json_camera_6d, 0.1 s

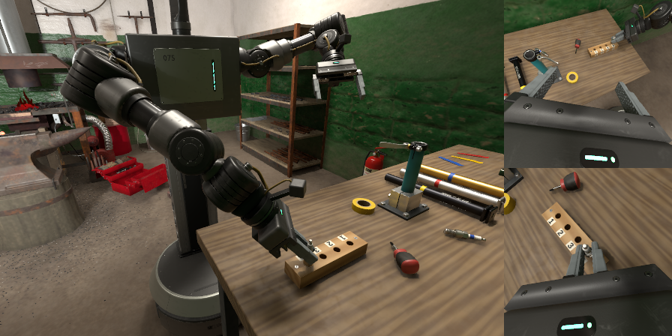R 110 164 475, 70 66 28, 0 39 -92, 15. L 254 -207 707, 0 90 -43, -99 6 11, 110. Camera 396, -1 -92 -39
{"right": {"position": [0.110, 0.164, 0.475], "rotation": [0.712, -0.645, -0.275, -0.002, 0.391, -0.920], "gripper": 0.015}, "left": {"position": [0.254, -0.207, 0.707], "rotation": [-0.128, -0.428, -0.895, -0.992, 0.059, 0.114], "gripper": 0.110}}

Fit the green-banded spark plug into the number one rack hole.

{"right": {"position": [0.110, 0.161, 0.474], "rotation": [0.712, -0.646, -0.275, -0.002, 0.391, -0.921], "gripper": 0.000}, "left": {"position": [0.254, -0.207, 0.707], "rotation": [-0.128, -0.428, -0.895, -0.992, 0.059, 0.114], "gripper": 0.110}}
